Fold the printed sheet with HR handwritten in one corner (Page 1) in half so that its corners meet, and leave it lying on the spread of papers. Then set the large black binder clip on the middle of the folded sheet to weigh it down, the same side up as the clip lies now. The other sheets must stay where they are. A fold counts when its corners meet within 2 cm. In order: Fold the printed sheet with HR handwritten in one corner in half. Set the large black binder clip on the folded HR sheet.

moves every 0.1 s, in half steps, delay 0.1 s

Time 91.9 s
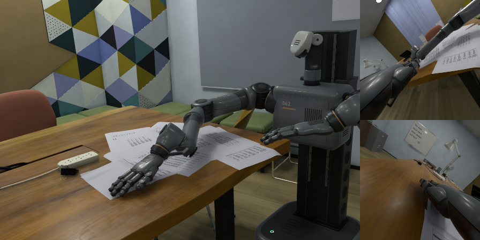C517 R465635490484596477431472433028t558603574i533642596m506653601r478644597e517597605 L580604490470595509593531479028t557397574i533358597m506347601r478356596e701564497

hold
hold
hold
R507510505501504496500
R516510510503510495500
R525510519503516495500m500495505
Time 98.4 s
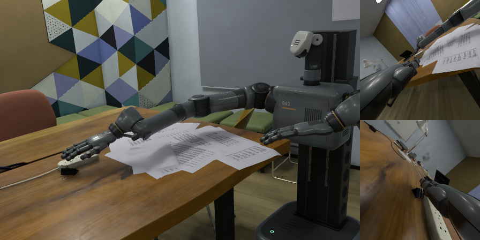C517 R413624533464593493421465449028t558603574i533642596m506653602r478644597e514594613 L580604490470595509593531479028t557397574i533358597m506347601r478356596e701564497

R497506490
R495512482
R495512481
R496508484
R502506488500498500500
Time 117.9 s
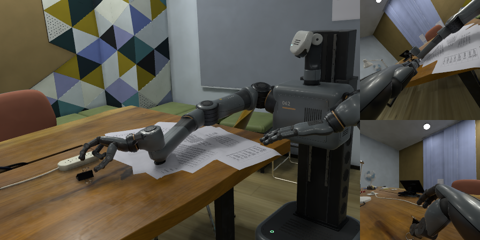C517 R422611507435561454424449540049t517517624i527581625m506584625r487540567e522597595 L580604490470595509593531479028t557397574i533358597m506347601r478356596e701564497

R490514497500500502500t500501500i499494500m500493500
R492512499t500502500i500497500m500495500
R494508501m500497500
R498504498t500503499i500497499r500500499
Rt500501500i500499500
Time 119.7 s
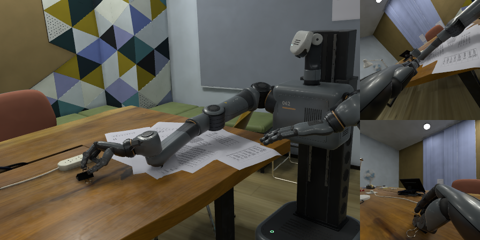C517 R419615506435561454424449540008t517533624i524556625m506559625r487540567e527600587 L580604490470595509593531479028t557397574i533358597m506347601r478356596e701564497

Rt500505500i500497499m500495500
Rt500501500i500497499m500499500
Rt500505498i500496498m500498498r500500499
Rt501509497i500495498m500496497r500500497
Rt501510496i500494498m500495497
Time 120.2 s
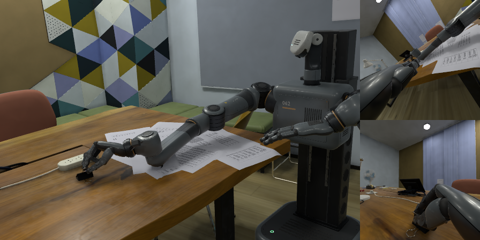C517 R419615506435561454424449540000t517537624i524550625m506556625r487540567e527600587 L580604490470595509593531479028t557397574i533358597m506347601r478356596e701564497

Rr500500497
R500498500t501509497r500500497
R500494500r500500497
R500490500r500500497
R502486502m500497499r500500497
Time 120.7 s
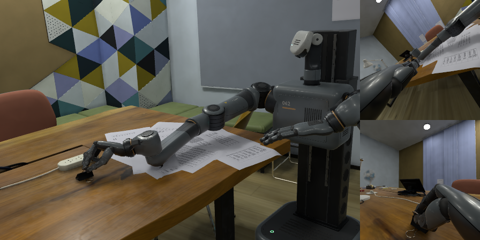C517 R419614506435561454424448540000t517538623i524549624m506554624r487540562e527599587 L580604490470595509593531479028t557397574i533358597m506347601r478356596e701564497

R505480503
R507474505r500501497
R509472505t501504499i500497499m500500501
R511472506
R509478507t501504499i500496499r500501499
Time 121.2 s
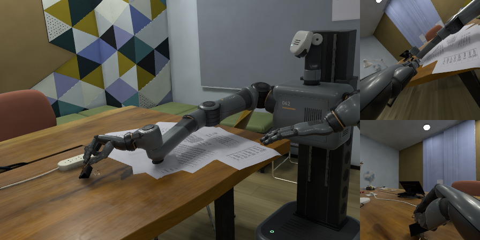C517 R420608507435561454424449540000t516540623i524549624m506552623r487541558e523596592 L580604490470595509593531479028t557397574i533358597m506347601r478356596e701564497

Rt501505498m500499499
R500498500t501506498i500495498m500498499r500501499
hold
Rt502507498
Ri500497499
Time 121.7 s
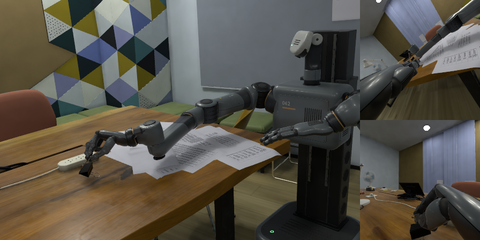C517 R421606507435561454424449540000t516539623i523547624m506552624r486543556e521595595 L580604490470595509593531479028t557397574i533358597m506347601r478356596e701564497

R500494502 L500494500
R500482502e500480500 L500482500e500484500
R500466500e500462498 L500466500e500466500
R502452500e502454498 L500454502e500458500
R500446502e500454498 L500448502e500456500
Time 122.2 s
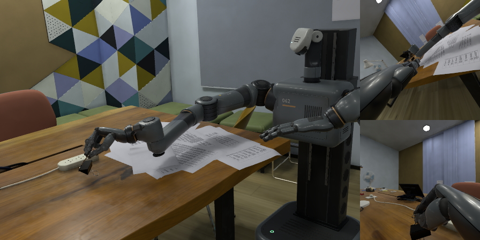C517 R421602508435561454424449540000t516540623i524548624m506552624r486543556e521591595 L580600490470595509593531479028t557397574i533358597m506347601r478356596e701560497

R500450500e500454500 L502450500e500454502
R500456500t502507498i500496498m500498499e500456498 L500454500e500456502
R500466500t502508498e500462500 L500466500e500460500
R500478500e500472500 L500482500e500468498
Ri500495498 L500494500
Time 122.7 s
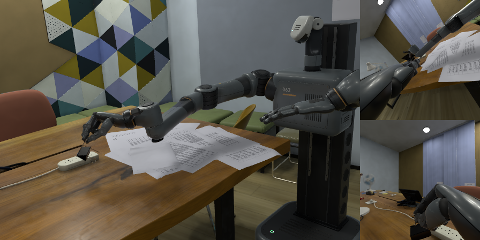C517 R421589508435560454424449540000t516540623i524548624m506552624r486543556e521579595 L580588490470595509593531479028t557397574i533358597m506347601r478356596e701548497

hold
R500502500
Rt501508497
hold
hold
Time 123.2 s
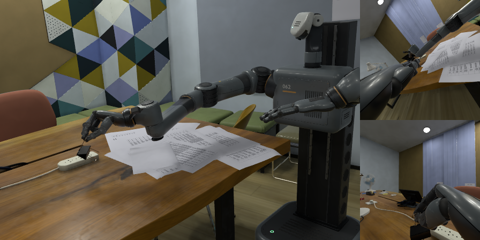C517 R421588508435561454424449540000t516541623i524549624m506552624r486543556e521577595 L580587490470595509593531479028t557397574i533358597m506347601r478356596e701546497

hold
R509500507
R520500513498500500500
R531500522496498501500
R543498528496498501500
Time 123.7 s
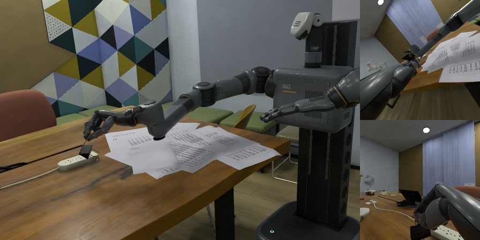C517 R423588509435560454424449541000t516541622i524549624m506552624r486543556e519577600 L580587490470595509593531479028t557397574i533358597m506347601r478356596e701546497

R556500536494498499500e476496584
R567502543492496499500e479494592
R571506546492494501500e485500589
R571506546492496501500e491498578
R571508546492496499500
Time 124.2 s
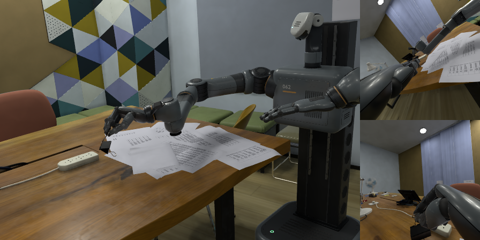C517 R439589520436556448423451541000t516541622i524549624m506552624r486543556e513577622 L580587490470595509593531479028t557397574i533358597m506347601r478356596e701547497

R573510544492496499500
R573512544492496499500
R571514544492494499500
R569520544492494501500e509496559
R567526543494496501500e510496551
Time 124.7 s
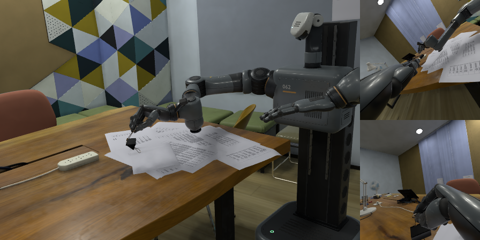C517 R459591533439552441421455542000t516541622i524549624m506552624r486543556e513578641 L580587490470595510593531479028t557397574i533358597m506347601r478356596e701547497

R556532534494498499500e507496535
R542534526496498499500e506502525
R527526518498498500500
R518520513498498500500
R509510507
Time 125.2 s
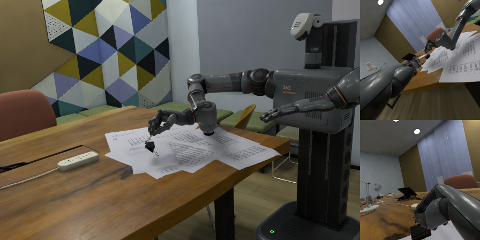C517 R473598542440549436420457542000t516541622i524549624m506552624r486543556e515577651 L580587490470595509593531479028t557397574i533358597m506347601r478356596e701547497

hold
hold
hold
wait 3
R500506500
R496514501
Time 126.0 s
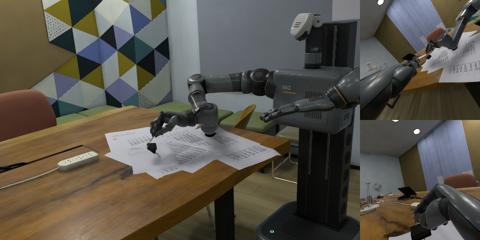C517 R474600542441548436420458542000t516541622i524549624m506552624r486543556e515578651 L580587490470595509593531479028t557397574i533358597m506347601r478356596e701547497

R492522499
R488526498
R488528498
R490528497
R492526499
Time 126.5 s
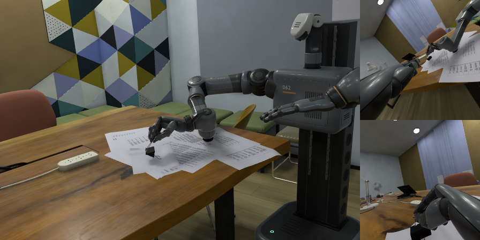C517 R472605542440548436420458543000t516541622i524549624m506552624r486543556e515580651 L580587490470595509593531479028t557397574i533358597m506347601r478356596e701547497

R494522501
R496518501
R498512498
R500506498
hold
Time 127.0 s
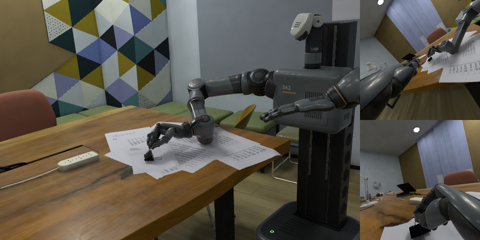C517 R470611542441548436420458542000t516541622i524549624m506552624r486543556e515583650 L580587490470595509593531479028t557397574i533358597m506347601r478356596e701547497

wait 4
R498502500
hold
hold
hold
R500508500
R500512500
hold
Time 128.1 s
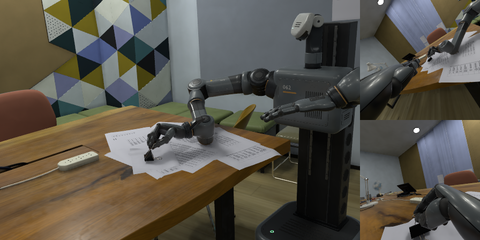C517 R470611542440548435420458543000t516541622i524549624m506552624r486543556e515583650 L580587490470595509593531479028t557397574i533358597m506347601r478356596e701547497

hold
R498518500
hold
R496518501
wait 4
Rt501505498i500496498m500498499
Rt500501500i500499500m500499500
Rt500499500i500501500m500501500
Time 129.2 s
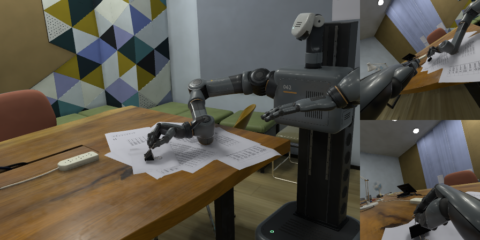C517 R470610542440547435420458543000t516541622i524549624m506552624r486543556e515584650 L581587490470595509593531479028t557397574i533358597m506347601r478356596e701547497

Rt500499500i500501500m500502500
Rt500499500i500504501m500503500
Rt501499499i500504500m500503500
Rt501494500i501513501m500507501r500499503
Rt501487501i501515500m500512501r500498506
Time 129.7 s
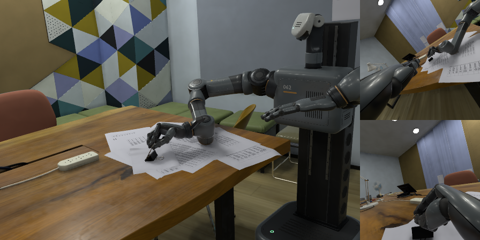C517 R470611542440547435420458543000t515538623i524550625m506555624r486543556e515584650 L581587490470595509593531479028t557397574i533358597m506347601r478356596e701547497

Rt501482501i502521499m500516500r500497507
Rt501481500i502521499m500518500r500499506
Ri502516500m500514500r500500504
Rt500493500r500501503
Rr500500502
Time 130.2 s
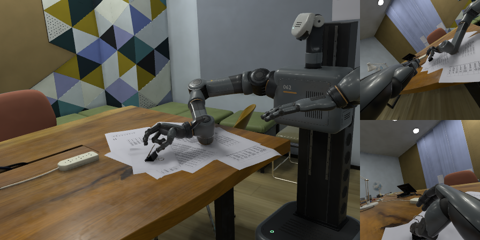C517 R470611542440547435420458543044t517516623i526577624m506577625r487540565e515584650 L581587490470595509593531479028t557397574i533358597m506347601r478356596e701547497

hold
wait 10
R498516502
R503516508
R508514515
R515510522e507504523
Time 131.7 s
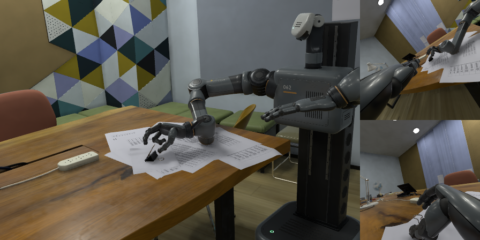C517 R472611542440547435420458543050t517514624i527580625m506580625r487540567e515584650 L581587490470595509593531479028t557397574i533358597m506347601r478356596e701547497

R519504530
R523492535
R528472536
R532438536
R536422535
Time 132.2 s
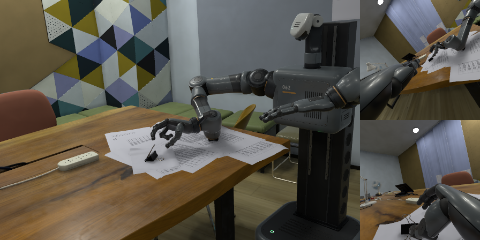C517 R478608551441549436420458543050t517514624i527580625m506580625r487540567e518581658 L580587490470595510593531479028t557397574i533358597m506347601r478356596e701547497

R532414528
R523410519
R516408514e515442518
R512414510
R507430505
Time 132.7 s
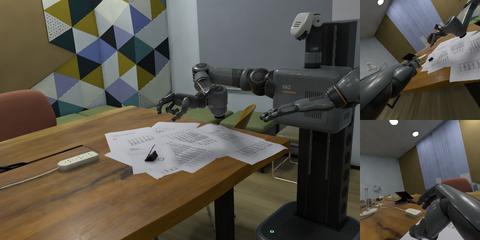C517 R485584558441548436420458543050t517514624i527580625m506580625r487540567e522567666 L580587490470595509593531479028t557397574i533358597m506347601r478356596e701547497

R502454502
R500478500
hold
hold
hold
L495508519500502498500
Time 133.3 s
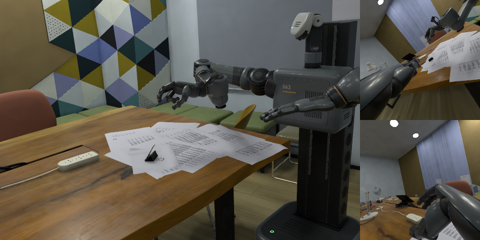C517 R485575558441548436420458543050t517514624i527580625m506580625r487540567e523562668 L580587490470595509593531479028t557397574i533358597m506347601r478356596e701547497

L490514542497506496500
L485524563497512496500
L481532578497514494500
L480538584495516495500
L480538584495516495500
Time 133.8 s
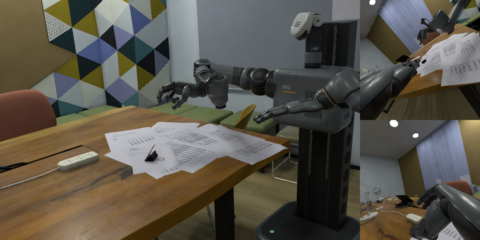C517 R485575558440548436420458543050t517514624i527580625m506580625r487540567e523562668 L578591500473596510592528473028t557397574i533358597m506347601r478356596e698546495

L482542584497516494500
L482544582497516494500e447480484
L484548581497516494500
L484548581495516495500
L483550577495516493500
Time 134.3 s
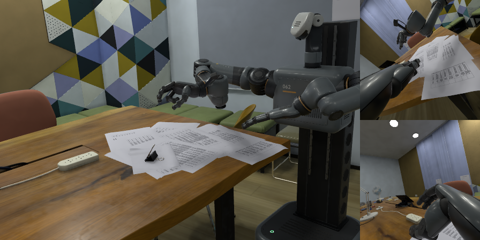C517 R485575558440548436420458543050t517514624i527580625m506580625r487540567e523562667 L572603525481598509588521457028t557397574i533358597m506347601r478356596e685541491

L483552577497518492500
L482556573497520494500
L486558571495520495500
L488550558495516495500
L490542544497514496500
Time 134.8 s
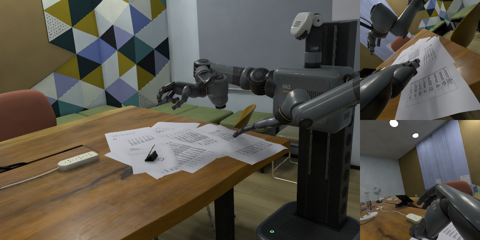C517 R485575558440548436420458543050t517514624i527580625m506580625r487540567e523562667 L568619546490599508580513441028t557397574i533358597m506347601r478356596e661538488

L495538523
R500500500 L501536506500502500500
L502530500
L500526500
L500518500
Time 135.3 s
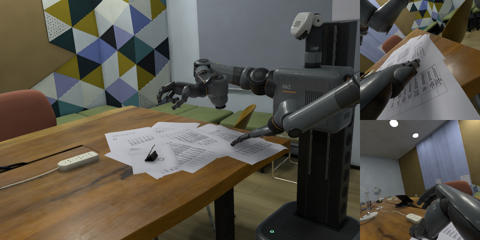C517 R485575558440548436420458543050t517514624i527580625m506580625r487540567e523562668 L567629552492599507576510436028t557397574i533358597m506347601r478356596e650540488

L502512498
L497508490497502496500i500501501m500504505r500500501
L493506479497504496500m500505506
L489506469497506496500m500506507r500501502
L487506464497508496500i500502502m500507508
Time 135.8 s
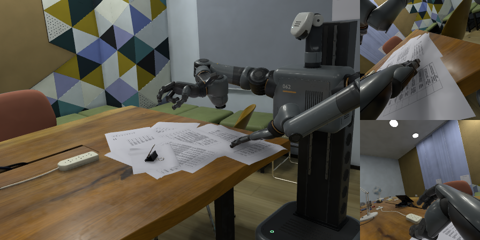C517 R485575559440548436420458543050t517514624i527580625m506580625r487540567e523562668 L566630550490599507575512435031t557397574i533356595m506344597r478355596e651544486

L487506464499508496500m500507509r500502502
L487506468499506494500i500502502m500508509
L493506479497504494500i500502502m500508509
Lm500509510
Li500501502
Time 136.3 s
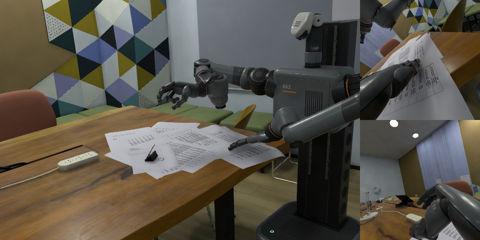C517 R485575558440548436420458543050t517514624i527580625m506580625r487540567e523562668 L563630543491599509570513429029t557397574i533358596m506345598r478356597e654551483

L501508496m500509510
Lm500510511
hold
Lm500511512
L501506496
L501494496i500501501m500511512
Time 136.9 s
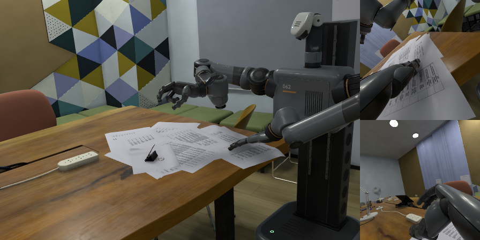C517 R485575558440548436420458543050t517514624i527580625m506580625r487540567e523562668 L563630543490599509569513429029t557397574i533358597m506345599r478356598e654552483

L501478496m500512512r500499500
L503462493i500500499r500499499
L506448485i500499498
L510432474m500495495
L515422463i500499499m500492492
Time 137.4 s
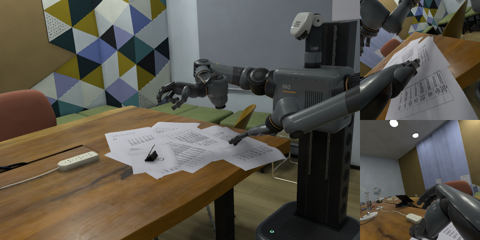C517 R485575558440548436420458543050t517514624i527580625m506580625r487540567e523562668 L564621540492599508570511430023t557397574i533358597m506357611r478356597e657547484

L519424451m500491491
L526430442
L531438435
L534446432
L538456426
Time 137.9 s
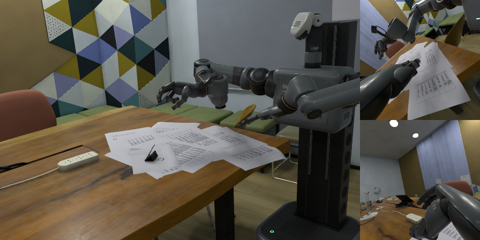C517 R485575558440548436420458543050t517514624i527580625m506580625r487540567e523562668 L570601525492599507570511430028t557397574i533357596m506347601r478356597e672543487

L538464426
L533474438
L524486456
L513494476
R500500500
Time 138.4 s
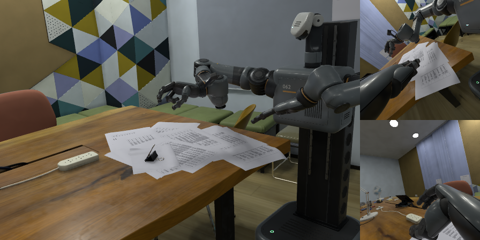C517 R485575558440548436420458543050t517514624i527580625m506580625r487540567e523562668 L579594509492599508570511430028t557397574i533357596m506347601r478356597e683544489

hold
hold
hold
hold
hold
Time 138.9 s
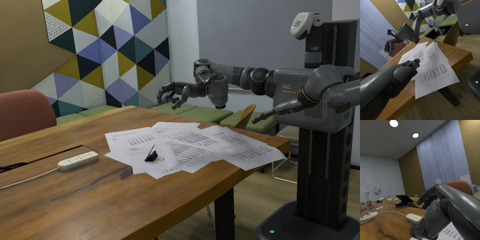C517 R485575558440548436420458543050t517514624i527580625m506580625r487540567e523562668 L579594509493599507570510430028t557397574i533357596m506347601r478356597e684544489

hold
hold
hold
hold
hold
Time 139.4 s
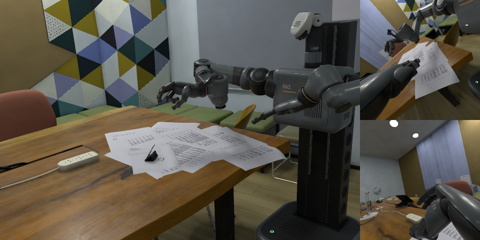C517 R485575558440548436420458543050t517514624i527580625m506580625r487540567e523562668 L579594509493599507570510430028t557397574i533357596m506347601r478356597e684544489

done
